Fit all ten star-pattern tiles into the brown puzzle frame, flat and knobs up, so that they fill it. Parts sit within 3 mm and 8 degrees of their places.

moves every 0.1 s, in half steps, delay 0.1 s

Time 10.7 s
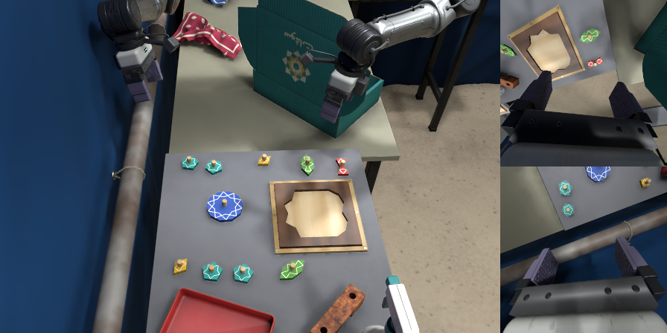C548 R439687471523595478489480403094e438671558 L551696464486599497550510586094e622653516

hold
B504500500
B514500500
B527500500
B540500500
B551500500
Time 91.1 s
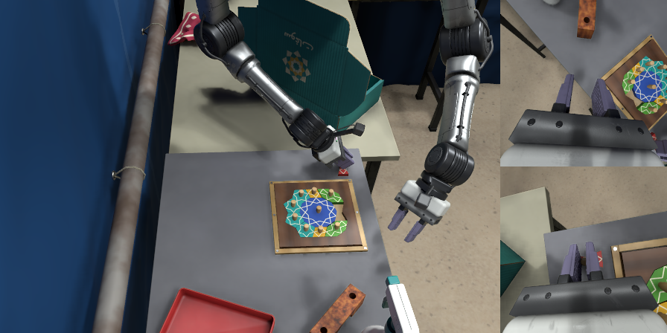C548 R566748467566575502503500400011e479675512 L581725393453577456432500573032e625666488

R500454496
R497440485500498500500e485500507
R494444461e485502484
R489460438500498500500
R486478416500498500500
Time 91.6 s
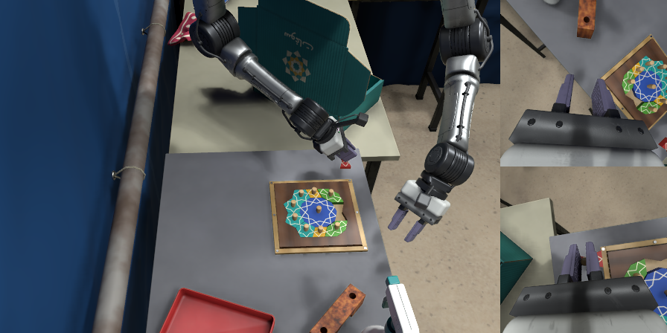C548 R565735462566575503504500400011e477675513 L581725393453577456432500573032e625666488

R483490404500496500500
R482496398
R483498399500498500500
R484504413500498500500
R487514425
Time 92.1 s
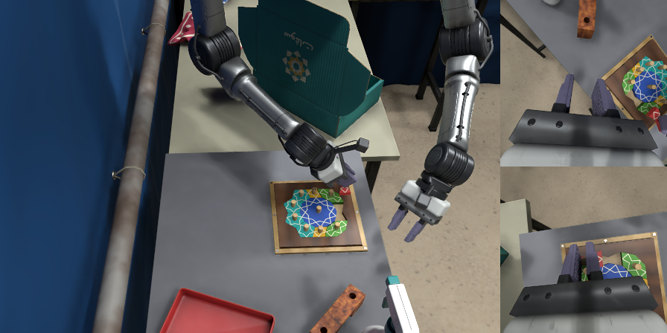C548 R561733437566575504506500400011e477675495 L581725393453577456432500573032e625666488

R490530452
R495540474
R497538492500500500500
R499530498e505496482
R500516500
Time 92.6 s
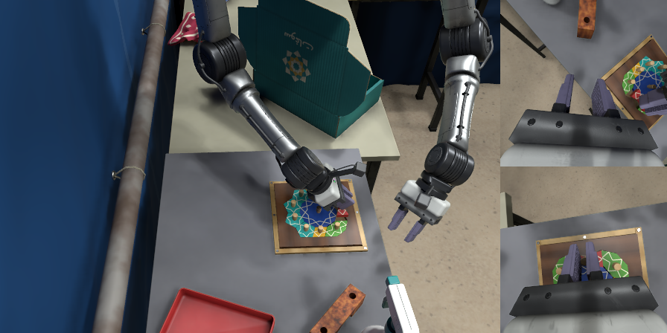C548 R559741427566575505507500400011e481673483 L581725393453577456432500573032e625666488

hold
hold
R501502502
R500506500
R500508500
R500510500
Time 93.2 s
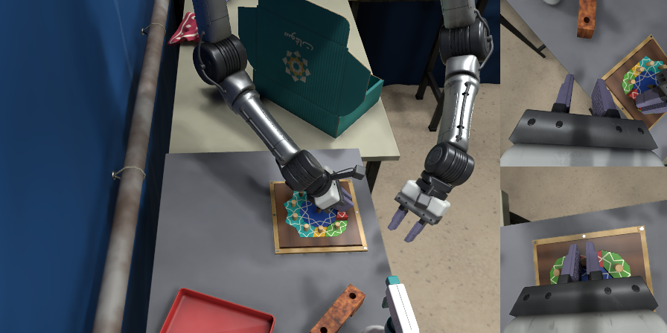C548 R559743427566575505507500400011e481673482 L581725393453577456432500573032e625666488

R500512500
R502512499
R500510500
R500506500
R500504500
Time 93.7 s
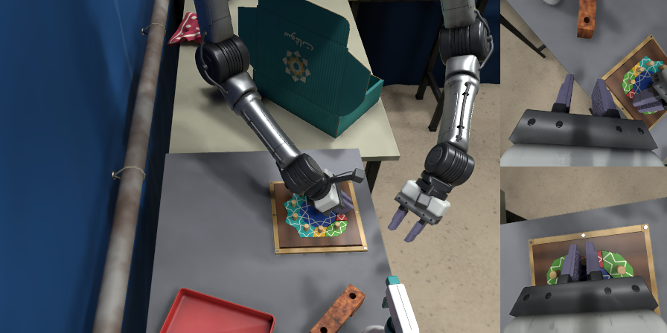C548 R559746428566575505507500400011e483672481 L581725393453577456432500573032e625666488

hold
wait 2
R500502500500500500510
R500500500500500500507
hold
hold
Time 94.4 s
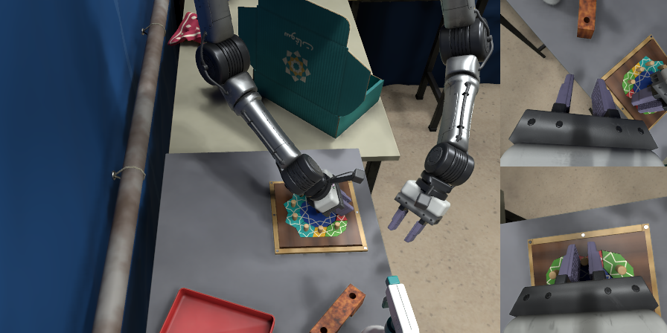C548 R559746427566575505507500400020e483672481 L581725393453577456432500573032e625666488

R500494500
R500484500
R498464501
R496440500
R487420499500500500540
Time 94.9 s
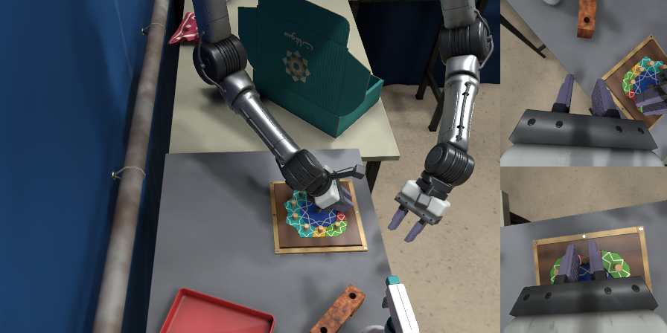C548 R559741427566575505507500400018e481673482 L581725393453577456432500573032e625666488

R470412498500498500540
R458414498500498500540
R455422496500500500540
R462438496500500500540e457500504
R473460498502500499540
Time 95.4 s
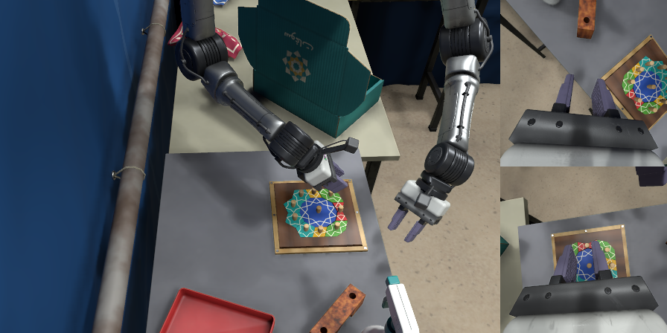C548 R550719427566575504507500400031e470674488 L581725393453577456432500573032e625666488

R486478500502500499534
R496492500
hold
hold
hold
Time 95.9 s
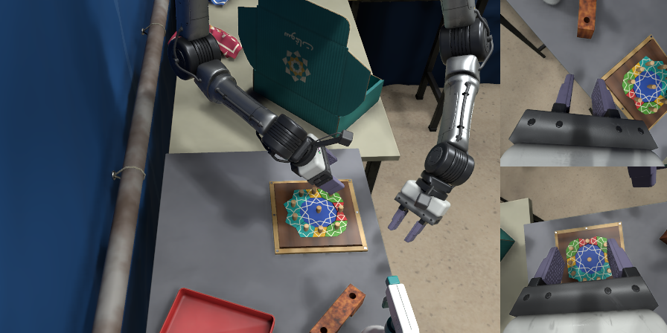C548 R547715427566575505507500400070e466674488 L581725393453577456432500573032e625666488

hold
hold
hold
hold
hold
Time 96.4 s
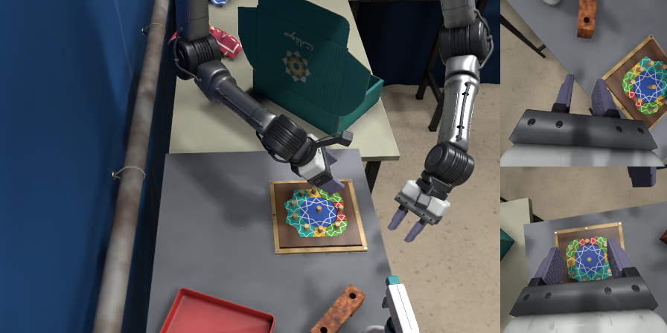C548 R547715427566575505507500400070e466674488 L581725393453577456432500573032e625666488

hold
hold
hold
hold
hold
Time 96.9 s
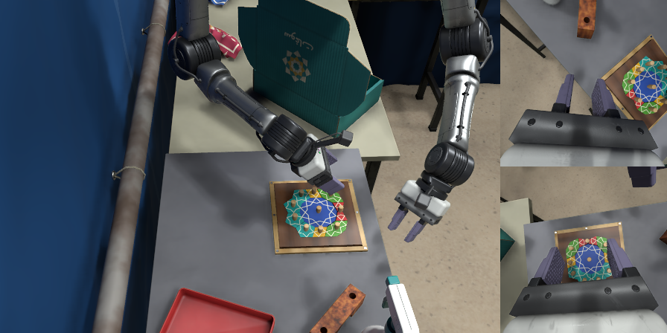C548 R547715427566575505507500400070e466674488 L581725393453577456432500573032e625666488

done
